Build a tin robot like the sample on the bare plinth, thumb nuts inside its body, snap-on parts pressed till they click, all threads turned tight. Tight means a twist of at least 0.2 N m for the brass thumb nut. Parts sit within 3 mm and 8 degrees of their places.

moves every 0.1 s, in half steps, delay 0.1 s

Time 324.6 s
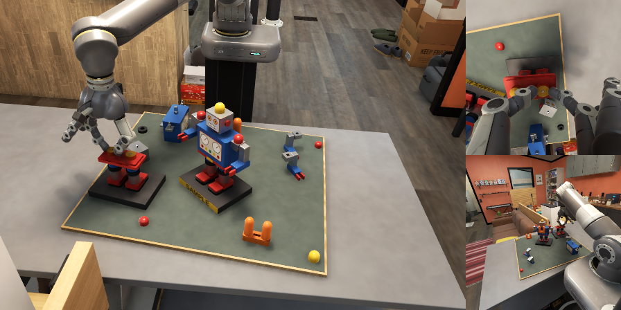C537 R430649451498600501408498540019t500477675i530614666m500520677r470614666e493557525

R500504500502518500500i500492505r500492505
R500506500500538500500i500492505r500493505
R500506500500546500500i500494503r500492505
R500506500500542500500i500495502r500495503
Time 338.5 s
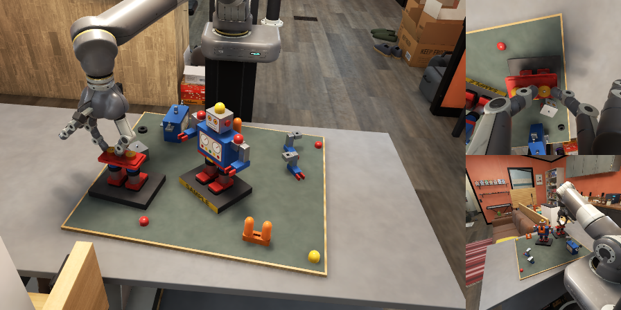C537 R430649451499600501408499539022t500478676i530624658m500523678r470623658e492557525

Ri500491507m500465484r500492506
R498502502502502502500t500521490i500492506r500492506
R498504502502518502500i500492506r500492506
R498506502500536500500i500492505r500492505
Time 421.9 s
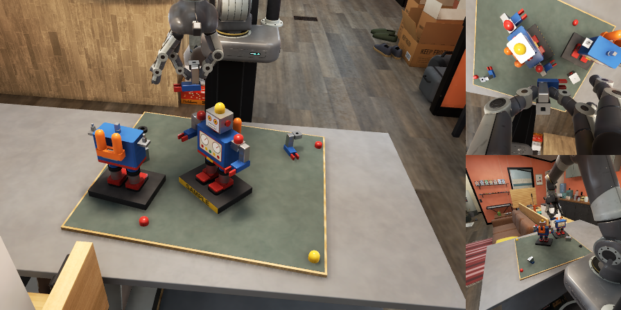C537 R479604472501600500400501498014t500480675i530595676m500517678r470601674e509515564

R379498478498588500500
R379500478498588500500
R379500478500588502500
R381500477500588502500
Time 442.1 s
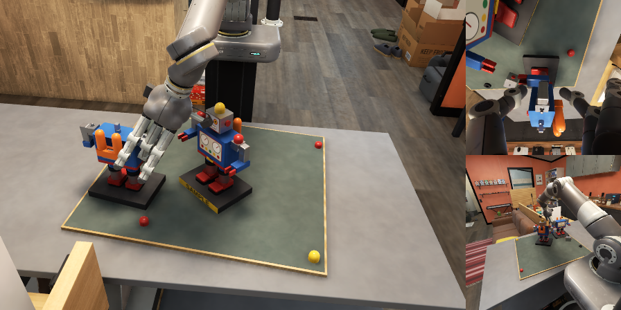C537 R460640442464592511470500405063t500456676i530620661m500542678r470620661e502549528

Ri500502498r500503497
Ri500502498r500503497
Ri500503497r500505496
R500498500
R500488500r500503497
R500472502
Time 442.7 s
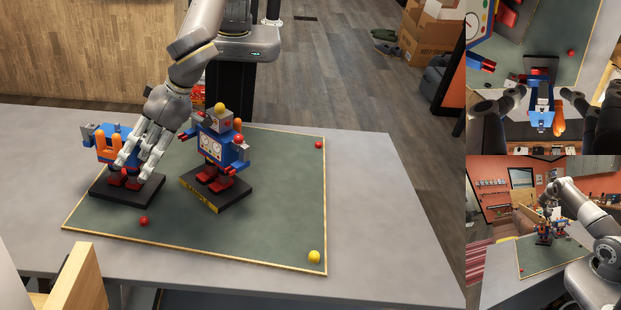C537 R460640442464592511470500405065t500455676i530622659m500543678r470624658e502549528

R497448507500496498500
R492430513499490496500
R481430534499476492500
R468440554500462488500
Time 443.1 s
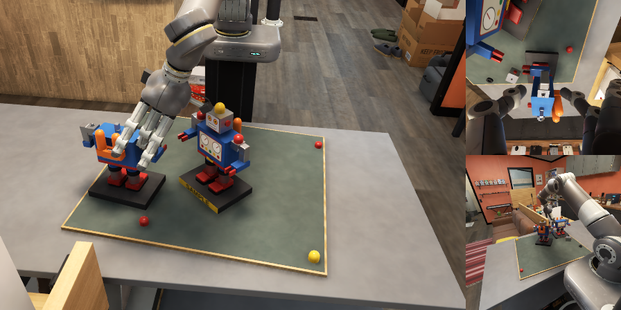C537 R459629443464593509474500404065t500455676i530622659m500543678r470625657e501543532

R456460578499448484500
R450482591501436482500
R449500598503434479500
R451512595507436479500
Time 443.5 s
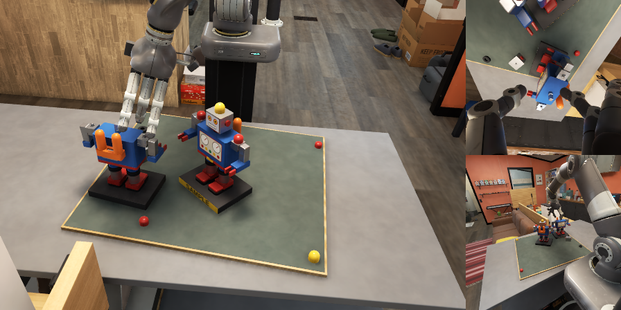C537 R451621459474596497513500401065t500455676i530622659m500543678r470625657e493524552

R452528591509438482500
R457542584510444484500
R467560568508456487500
R476580549507468491500
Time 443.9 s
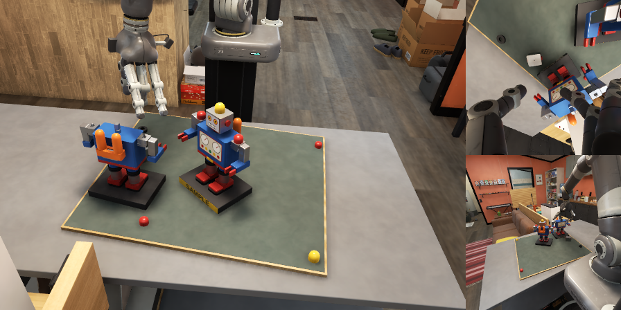C537 R441626479489599493557500418065t500455676i530622659m500543678r470625657e483517566

R488598524505482495500
R495610509
R498608502
R500596502
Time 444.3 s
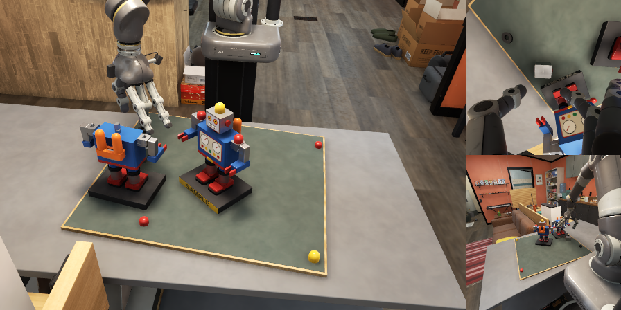C537 R438647485495600496570500428065t500455676i530622659m500543678r470625657e475522562

R500570500
R500544500
R500522500
hold
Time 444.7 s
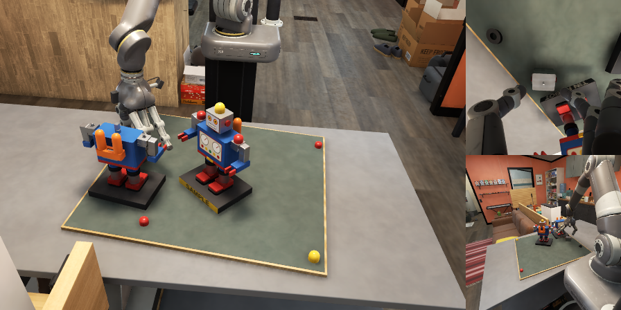C537 R438663486495600496569500428065t500455676i530622659m500543678r470625657e472528556

hold
hold
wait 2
R502508500
R502516500
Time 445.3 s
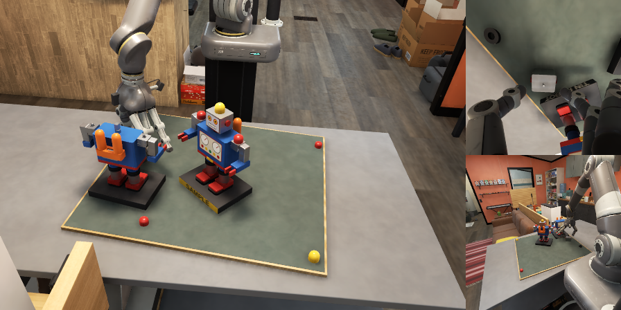C537 R438664486495600495569500428065t500455676i530622659m500543678r470625657e471529555

R500524500
R500530500
R500532500
R500530500
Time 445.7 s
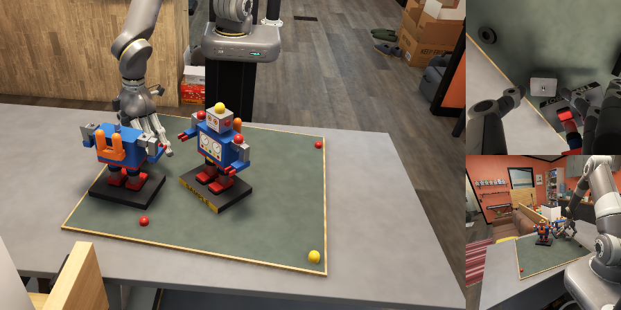C537 R438669486495600496569500428065t500455676i530622659m500543678r470625657e470531553

R500520500
R500512500
R500504500
hold
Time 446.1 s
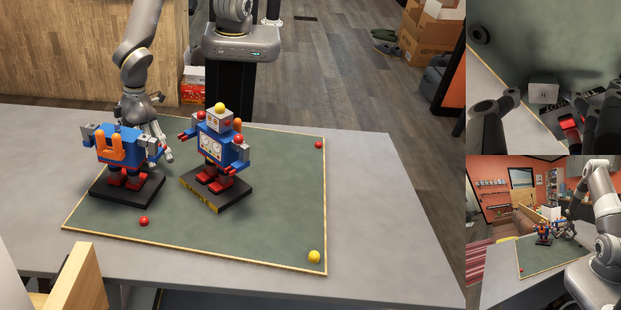C537 R438674486495600496569500428065t500455676i530622659m500543678r470625657e469534551

hold
Rt500505500i500503498m500495500
hold
Rt500505500
Rt500501500i500501499m500497500r500499501
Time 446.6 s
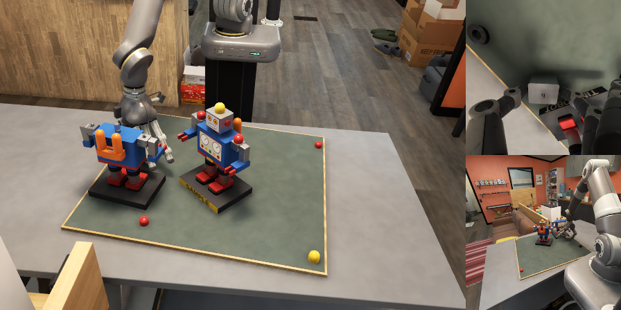C537 R438674485495600495569500428062t500457676i530623658m500541678r470625657e469534551

Rt500504499i500496503m500493499r500496504
Rt500507499i500493506m500488498r500493506
Ri500493506m500488498r500493506
Rt500509499i500492506m500487498r500492506
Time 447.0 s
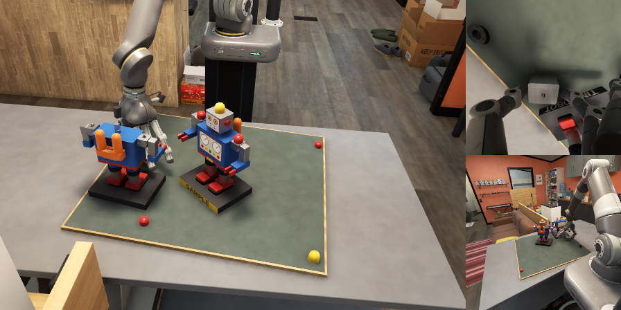C537 R438674485495600495569500428060t500457676i530620661m500540678r470620661e469534551

Ri500492506r500492506
Ri500492506r500492506
R502500502500502500500i500492505r500492505
R507500507500506500500i500492505r500492505
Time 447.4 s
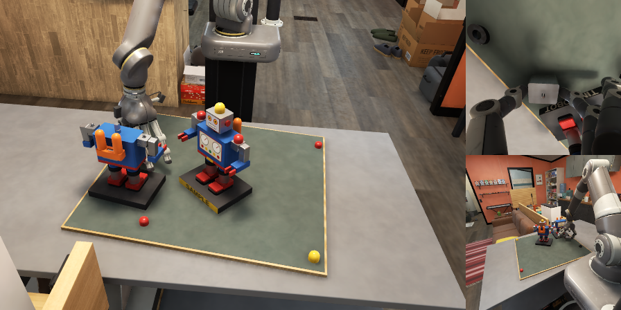C537 R438674486495600495569500428059t500458676i530611668m500540678r470611668e469533551

R514500514500514500500t500507499i500492505m500489498r500493504
R522500521500524500500t500505499i500494503m500492499r500495503
R527500526500534500500i500498501r500498501
R529500526500540500500i500502498r500501499
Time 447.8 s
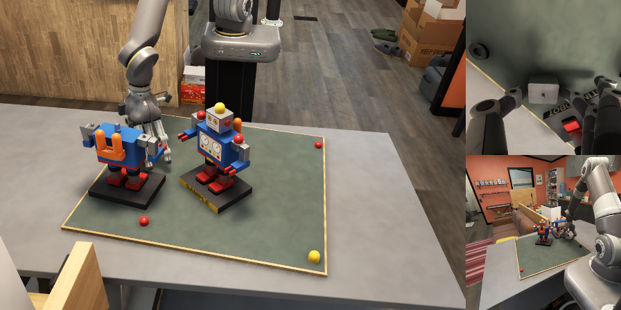C537 R441674489494600496558500419059t500458676i530602673m500541678r470603672e472532551

R526502524500542500500i500505497r500503498
R519500519500544500500
R514500514500542500500
R512502510500536500500i500502499r500502499
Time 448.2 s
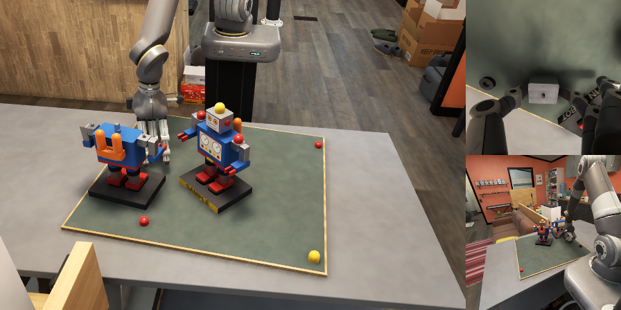C537 R446674494493600498528500404059t500458676i530606671m500541678r470605671e479529551

R510502509502528498500
R505500505502518498500
R502500502500510500500
hold
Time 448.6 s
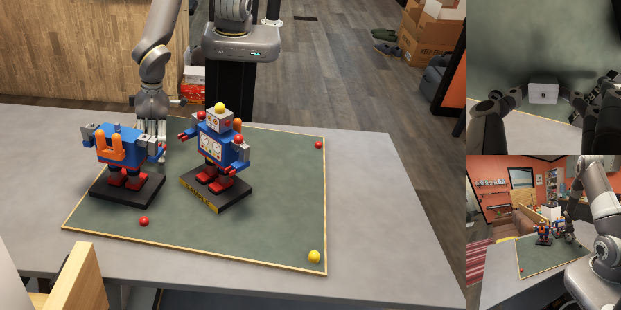C537 R448674495493600500510500400059t500458676i530607670m500541678r470607670e482528550

hold
R500502500
hold
Rt500502500m500496500
Rt500501500m500499500
Rt500498500m500501500
Rt500497500m500503500
Rt500496500m500504500
hold
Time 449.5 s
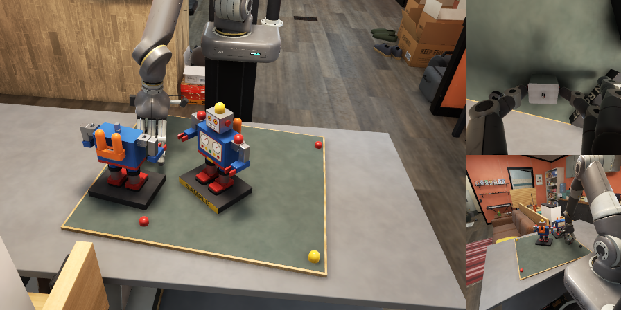C537 R448674495493600500509500400064t500456676i530607670m500543678r470607670e483528550

hold
Rt500498500i500508495r500508495
Ri500512491r500512491
Ri500513490r500513490
R500494500i500510492r500510492
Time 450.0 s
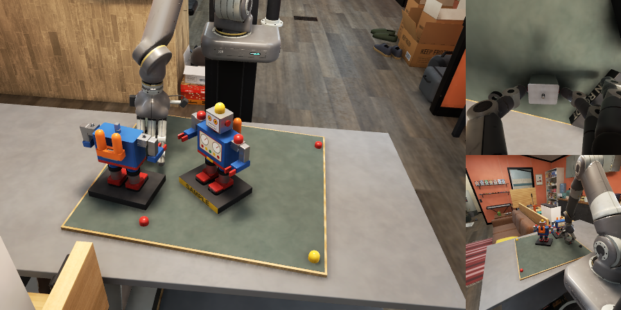C537 R448674495493600500509500400069t500453676i530613666m500545678r470614666e482528550

R500486500i500507495
R499478504500502500500i500504497r500503497
R494470511500504500500r500501499
R489468520500508498500
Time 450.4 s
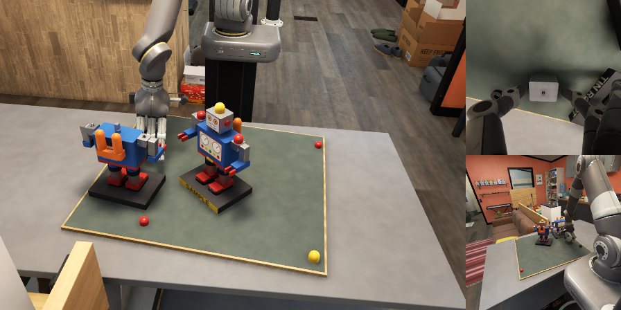C537 R448672496493600499508500400069t500453676i530624657m500545678r470623658e483527552

R486474527500512498500
R488484526502512498500
R491492520502510498500
R492498513
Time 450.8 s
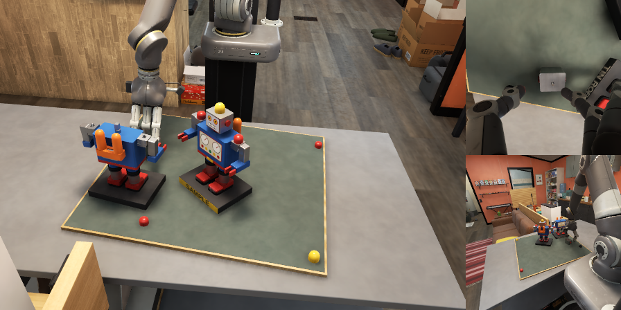C537 R445666501494600500501500400069t500453676i530624657m500545678r470624657e483523557

R495500507500504500500
R500500502500502500500
R502500500
hold
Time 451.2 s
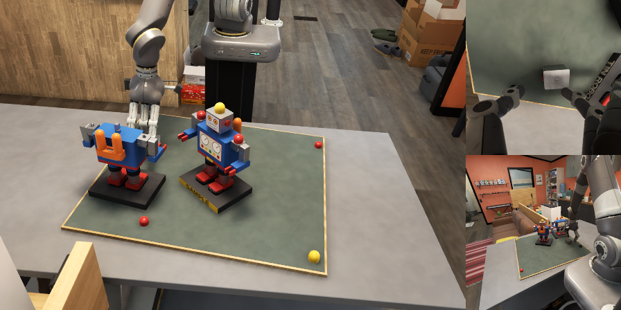C537 R444666503495600500497500400069t500453676i530624657m500545678r470624657e483522558

Rt500497501m500502500
Rt500486504m500513503
Rt500470504m500529503
Rt500461500m500534501
Rt500470498m500532497
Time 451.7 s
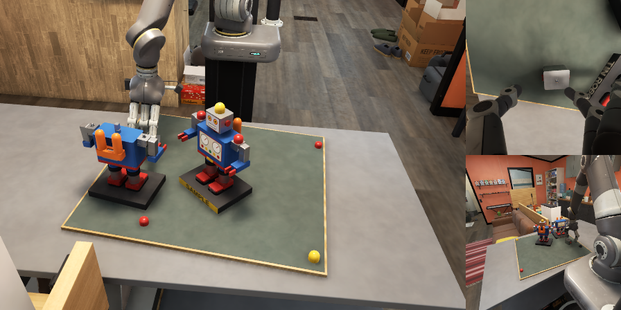C537 R444666502495600500498500400095t500441679i530624657m500558681r470624657e483522558

hold
Rt500489497
Rt500494498
hold
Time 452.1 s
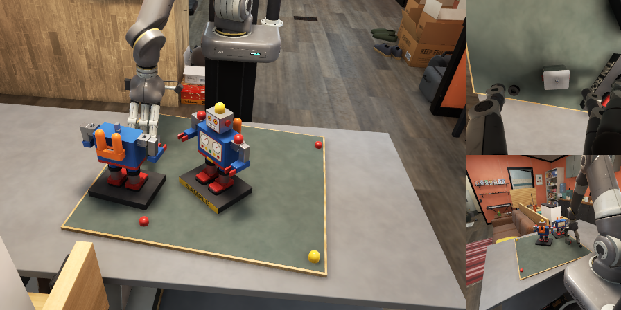C537 R444666502495600500498500400152t500411677i530624657m500589679r470624657e483522558

R495502505500502500500t500508499m500492499
R486506512500508498500t500512500m500489500
R475514531500516498500m500489499
R464522553499526496500t500509499m500489499
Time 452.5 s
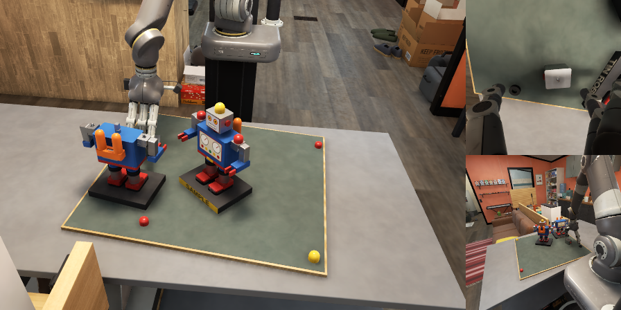C537 R443666504495600500495500400144t500415677i530624657m500582679r470624657e482522558

R463528569499532494500t500507499m500489500
R466532575499532494500t500507499m500488500
R474528563499528496500t500507499m500487500
R485520545500520498500t500507500m500488500
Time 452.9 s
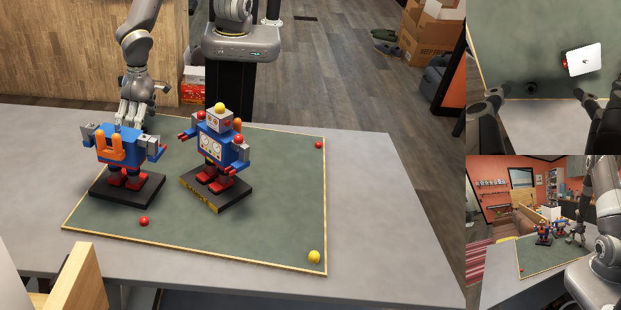C537 R435672518499600501473500404121t500424676i530624657m500569678r470624657e476523560

R494510525500510498500t500508500m500488500
Rt500508500m500488500
Rt500509500m500488499
R500500500t500509500m500488493
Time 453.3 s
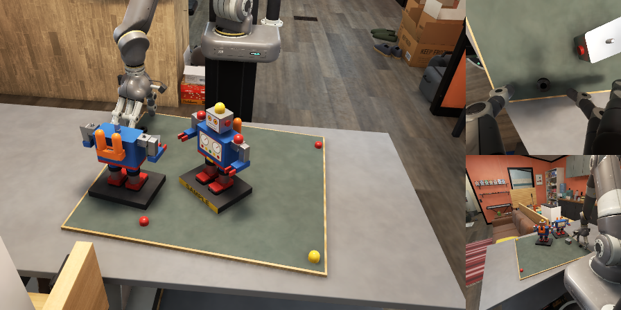C537 R433675524501600500464500407098t500432676i530624657m500554678r470624657e472524562

Rt500510500m500488488
Rt500510500m500487484
Rt500510500m500489489
Rt500510499m500497494
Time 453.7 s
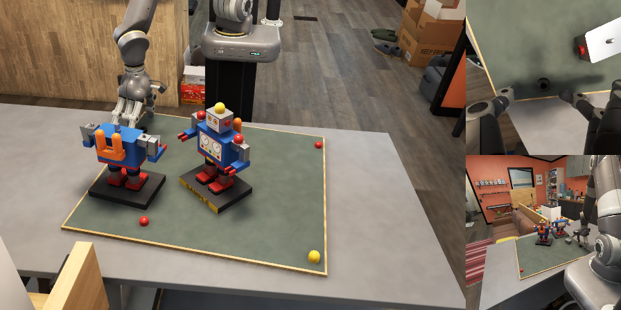C537 R433675524500600500464500407071t500443676i530624657m500537666r470624657e473524562

Rt500512492m500498498
Rt500512487m500499499
Rt500512484
Rt500510490
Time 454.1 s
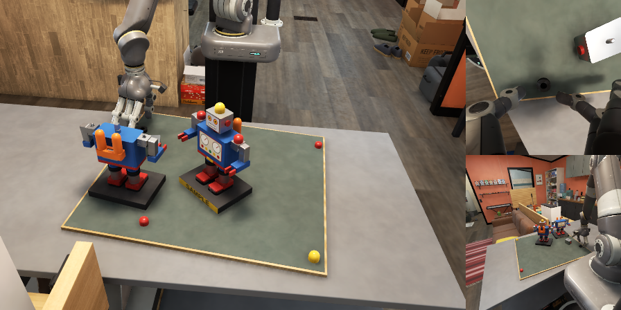C537 R433675524500600500464500407052t500457670i530624657m500532660r470624657e473524562

Rt500506500i500497503m500490497r500497503
Rt500496504i500500499m500499500r500500499
Rt500499498
Rt500501496
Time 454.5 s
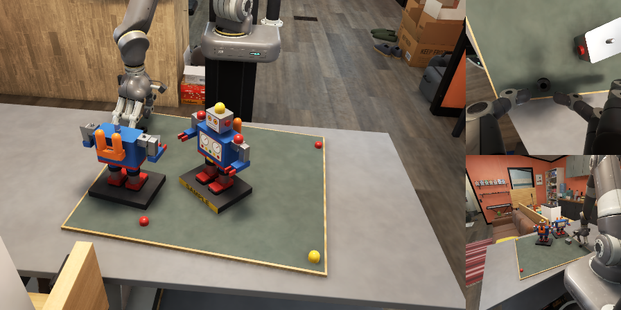C537 R433675524500600500464500407038t500465662i530624658m500526659r470624658e473524562

R500504500t500503496
R502510500t500501499i500504496m500496499r500504496
R502520498500502500500t500507498i500502498m500485494r500502499
R502528500t500502499i500505496m500501500r500505496
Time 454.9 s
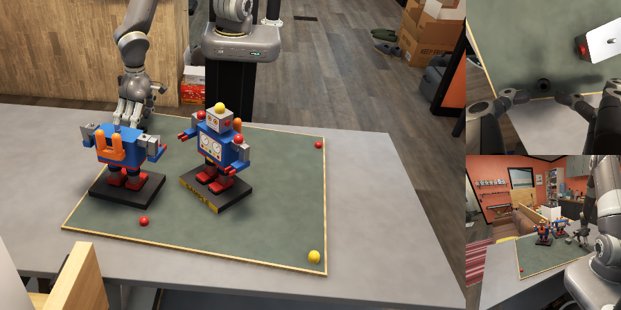C537 R434676524500600500464500407041t500466658i530619662m500530660r470619662e472524561

R502532500498500502500i500508493
R502532500i500508493r500504496
R502526500i500504497r500502498
R500514498t500499500
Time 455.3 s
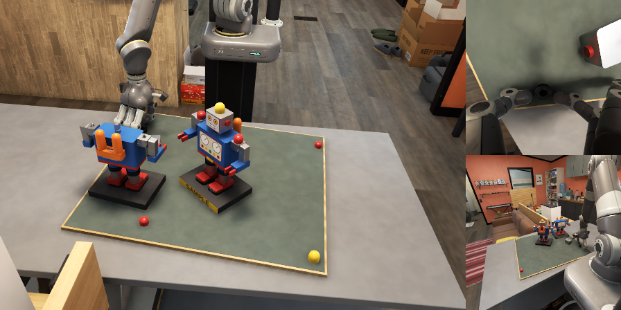C537 R434683524500600500464500407038t500468658i530624657m500529659r470624658e470528558

R500506500
hold
hold
Rt500506501m500496501
hold
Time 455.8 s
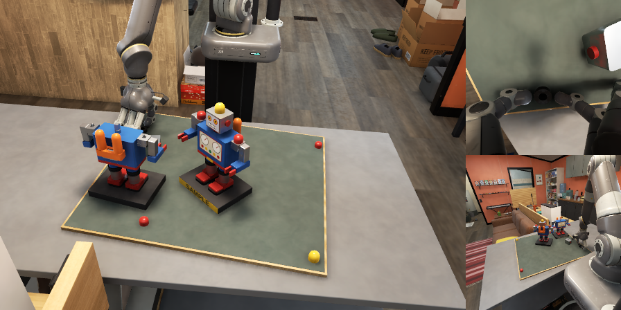C537 R434685524500600500464499407039t500468657i530625657m500530659r470625657e469529557

Rm500495500
Rm500495500
Rt500503500m500495500
Rm500495500
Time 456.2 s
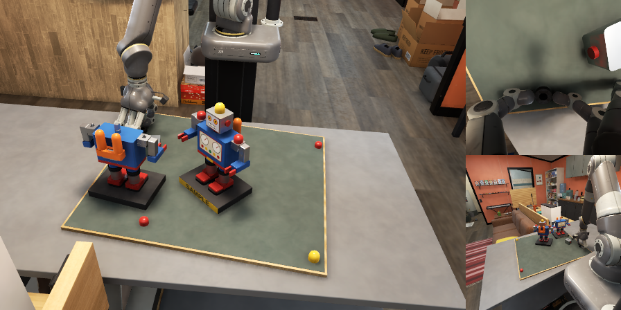C537 R434685524500600500463500407030t500473658i530625657m500526660r470625657e469529557

Rt500503500m500499500
Rt500499499i500499501m500498499r500499501
Rt500500499i500493506m500496498r500493506
hold
Rt500502499i500492506m500496499r500492506
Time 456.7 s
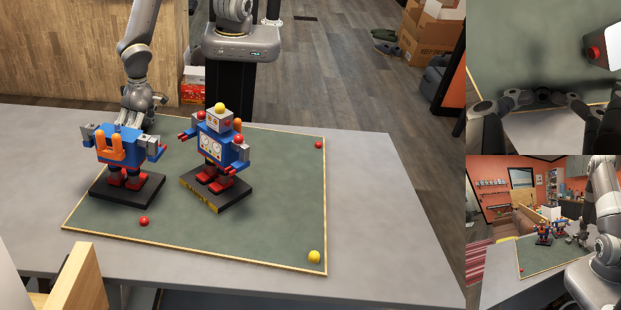C537 R434685524500600500464500407027t500473658i530623658m500523660r470623658e469529557

Rt500503499i500492506r500492506
Ri500492506r500492506
Ri500492506r500492505
R500502502502500500500r500494504
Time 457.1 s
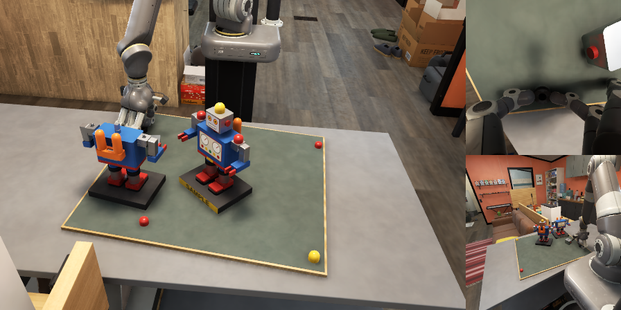C537 R434685524499600499463499407026t500473657i530617663m500522660r470613666e469529557

Ri500492505m500496499
Ri500492505r500496502
R500500502
R502488502
R502472502
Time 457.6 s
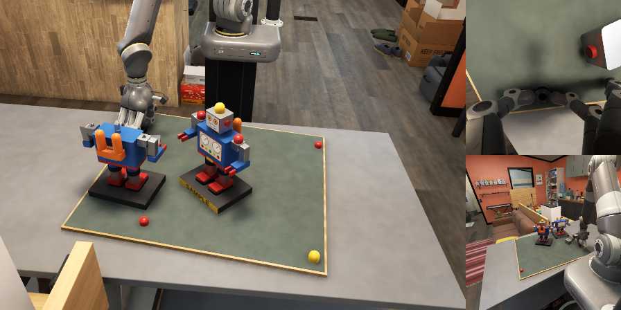C537 R434684523499600499463498407026t500473657i530614665m500522660r470607670e469529557

R499446496502492500500i500495504r500499501
R498422486502480500500
R495406472502464500500
R493398459500446500500
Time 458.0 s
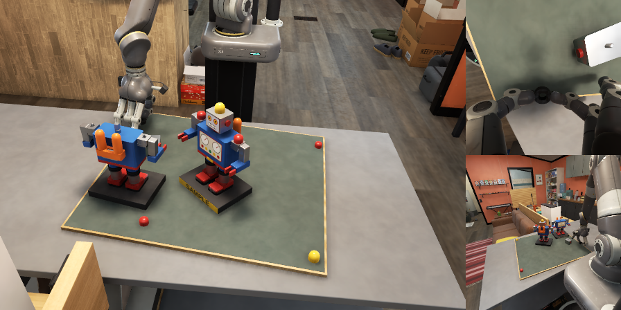C537 R434673522499600499470499405026t500473657i530608670m500522660r470605671e474523563

R489398447500430500500
R488400439502418500500
R489402435502414500500
R491404433500416500500
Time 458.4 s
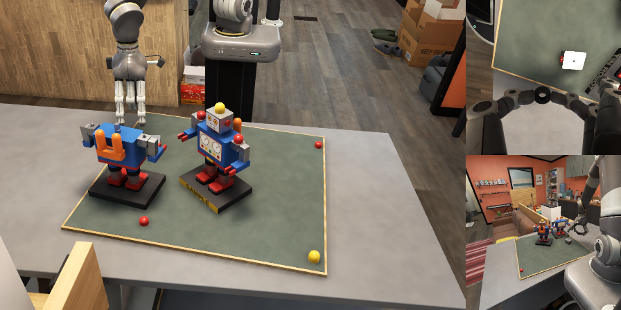C537 R432651512499600499521499402025t500473658i530607671m500522660r470605671e478516571

R494414426500422500500
R498428415502432500500
R506448402502444500500
R512464392500454498500
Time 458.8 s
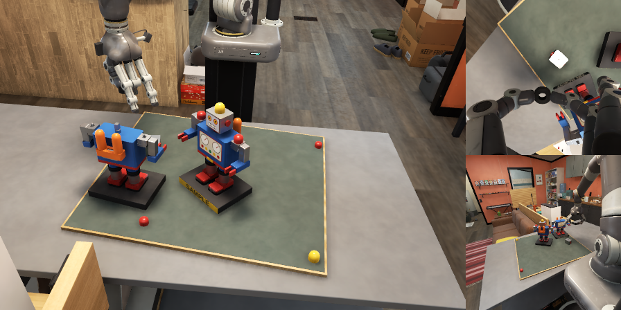C537 R431632496499600499571500430025t500473658i530607671m500522660r470605671e476517571

R516474388500462498500
R517480384498466500500
R519484383498468500500
R518488391498470500500
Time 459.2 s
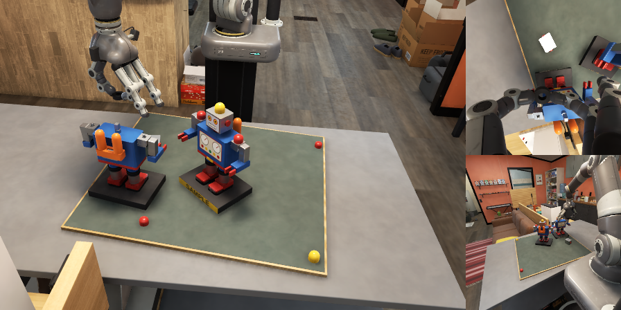C537 R433625471500600500590499455025t500473658i530607671m500522660r470605671e472526558

R513500411498474500500
R509510434498482500500
R506514461498490500500
R501514484498494500500
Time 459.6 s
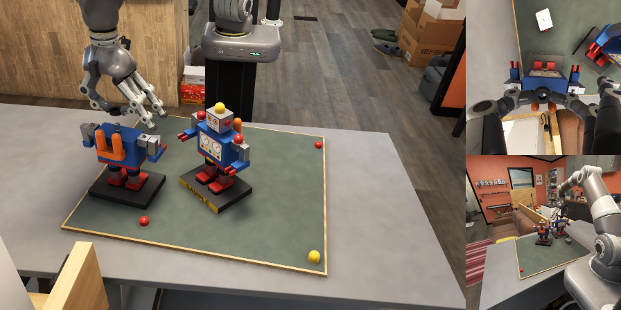C537 R437624452501600500596499473025t500473658i530607671m500522660r470605671e471540543

R501508494
R500502498
hold
hold
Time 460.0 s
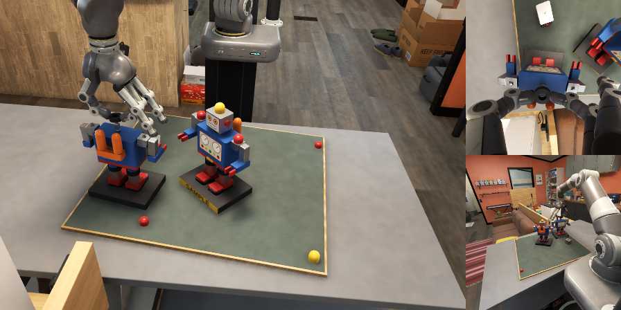C537 R437626449501600499597499476025t500473658i530607671m500522660r470605671e470543541

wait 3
R500502500
R500504500502500502500
R500508500
R502510500502500502500
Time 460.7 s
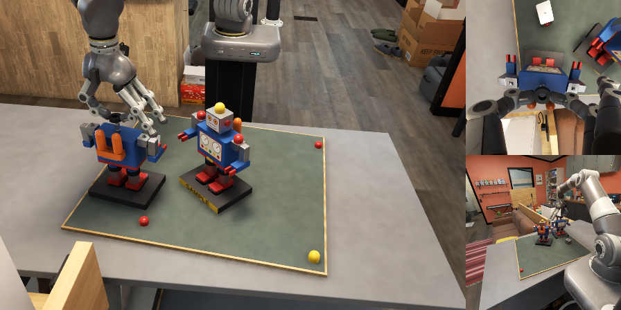C537 R437627449500600500597500476025t500473658i530607671m500522660r470605671e470543541

R500512500
R500510500
R500510500
R500508500
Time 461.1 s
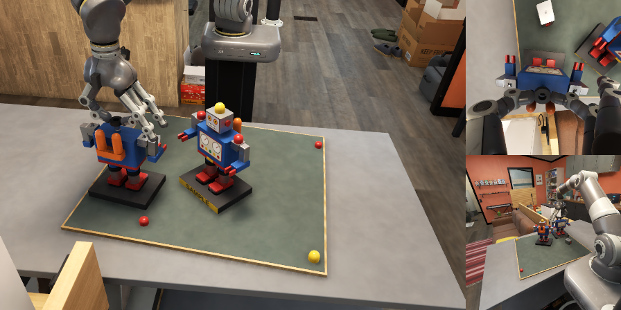C537 R437629449500600501597501476025t500473658i530607671m500522660r470605671e471544540

R500506500
R500504500
hold
hold
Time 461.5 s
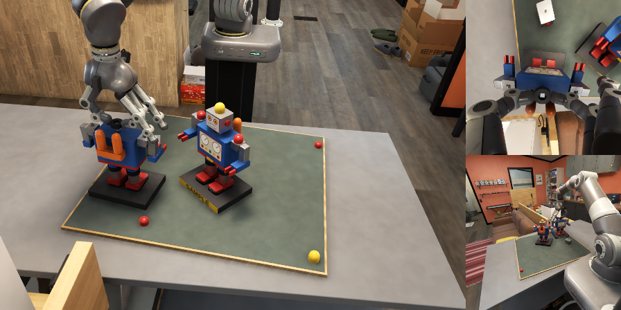C537 R437631449500600501597500476025t500473658i530607671m500522660r470605671e470544540

R500504500
R500508500
R500514500
R500516500t500502500m500496498
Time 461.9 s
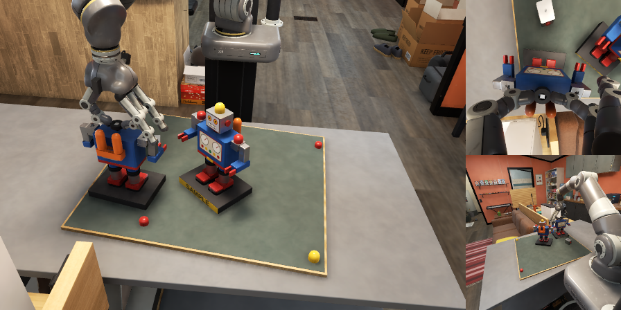C537 R437632449500600501597500476025t500473658i530607671m500522660r470605671e470544540

R500516502
R500514502
R500508500
hold
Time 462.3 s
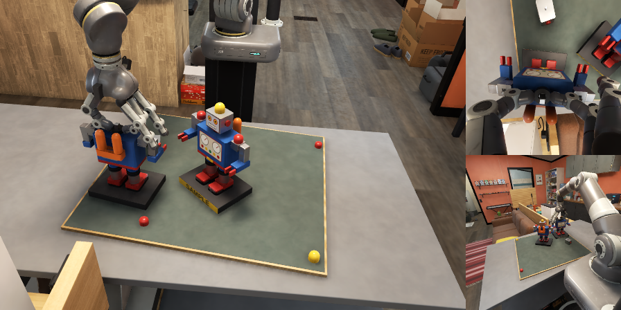C537 R437635449500600501597500476025t500473658i530607671m500521660r470605671e470545540

R500500500
hold
hold
Rm500497499
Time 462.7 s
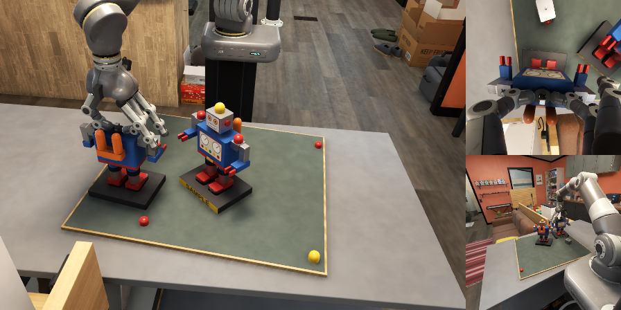C537 R437636449500600501597500476025t500473658i530607671m500521660r470605671e470545540

Rt500501500m500499500
Rt500499500m500501500
Rt500498500m500502500
Rt500496500m500503500
Rt500495500m500504500
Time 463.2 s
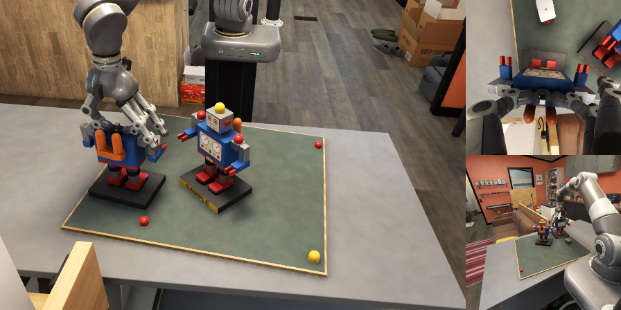C537 R437636449500600501597500476028t500471658i530607671m500523660r470605671e470545540

Rt500495500i500509494m500507500r500509494
Rt500497500i500513491r500514490
Rt500499500i500513490r500515490
Ri500510492r500511492
